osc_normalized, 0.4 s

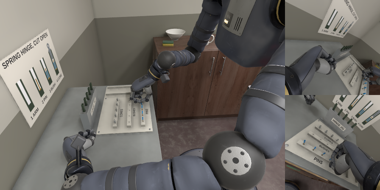R 418 -68 18, 3 2 -100, 100 -3 3, 0, tips 17 40 105, 19 52 107, 6 43 72, -10 40 65, -21 39 58. L 591 139 69, -37 -86 -34, -92 40 0, 0, tips 14 -39 123, 22 -48 125, 4 -49 125, -12 -51 122, -28 -53 110. Base. Camera 436 547 499, -4 -81 -58, -100 7 -3

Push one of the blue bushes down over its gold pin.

[0.009, 0.003, 0.029, 0.004, -0.008, 0.000, 1.00, 0.000, 0.000, 0.000, 0.000, 0.000, 0.000, 0.000, 0.000, 0.000, 0.000, 0.000, 0.000, 0.000, 0.000, 0.000, 0.000, 0.000, 0.000, 0.000, 0.000, 0.000, 1.00, 0.000, 0.000, 0.000, 0.000, 0.000, 0.000, 0.000, 0.000, 0.000, 0.000, 0.000, 0.000, 0.000, 0.000, 0.000, 0.000, 0.000, 0.000]
